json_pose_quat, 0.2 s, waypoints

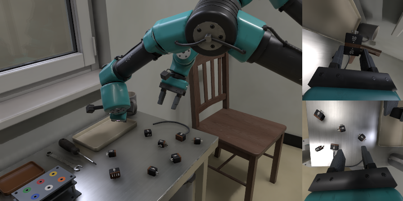R 642 85 890, 16 48 -86, 98 4 21, 45. L 783 187 873, 37 -68 -63, 19 -61 77, 45. Camera 267 917 1313, 43 -81 -41, -89 -46 -3
{"right": {"position": [0.642, 0.085, 0.890], "rotation": [0.104, -0.651, -0.713, -0.241], "gripper": 0.045}, "left": {"position": [0.783, 0.187, 0.873], "rotation": [0.406, 0.888, 0.167, 0.134], "gripper": 0.045}}

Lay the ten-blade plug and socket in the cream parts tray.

{"right": {"position": [0.635, 0.083, 0.889], "rotation": [0.079, -0.670, -0.706, -0.215]}, "left": {"position": [0.800, 0.184, 0.861], "rotation": [0.288, 0.933, 0.103, 0.189], "gripper": 0.035}}
